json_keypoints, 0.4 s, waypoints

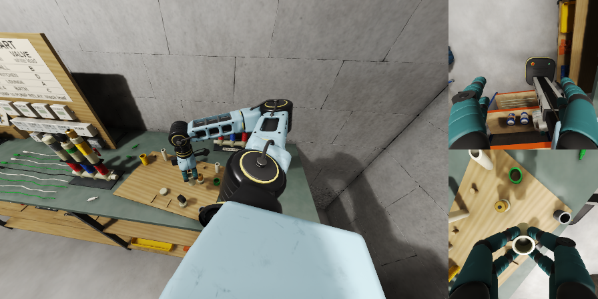R 316 -418 150, 0 0 -100, -59 80 0, 10, tips 19 -12 130, 19 14 130, -19 13 130, -19 -13 130. L 292 260 396, 0 0 -100, 0 -100 0, 112, tips 19 66 131, 19 -66 131, -19 -66 131, -19 66 131. Base. Head -74 43. Camera 74 -81 663, 20 -71 -68, -96 -27 0
{"right": {"points": [315.8, -417.5, 269.9, 325.1, -429.5, 149.9, 307.4, -405.5, 149.9], "thumb": [19.2, -12.2, 130.0], "index": [18.6, 13.9, 130.3], "middle": [-18.6, 13.2, 130.2], "ring": [-18.6, -12.6, 130.1]}, "left": {"points": [292.1, 259.5, 515.8, 291.8, 193.7, 395.8, 291.6, 325.4, 395.8], "thumb": [18.6, 66.1, 131.0], "index": [18.6, -66.1, 131.0], "middle": [-18.6, -66.1, 131.0], "ring": [-18.6, 66.1, 131.0]}, "base": [0.0, 0.0, 0.000], "head": [-1.300, 0.747]}

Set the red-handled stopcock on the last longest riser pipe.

{"right": {"points": [313.4, -415.1, 271.7, 319.8, -423.3, 151.8, 307.9, -407.3, 151.7], "thumb": [18.9, -3.7, 126.3], "index": [18.6, 0.1, 124.4], "middle": [-18.6, -0.5, 124.3], "ring": [-18.6, 0.6, 124.2]}, "left": {"points": [288.7, 262.0, 516.0, 288.7, 196.1, 396.0, 288.6, 327.8, 396.0]}, "base": [7.9, -7.0, -0.001], "head": [-1.297, 0.747]}
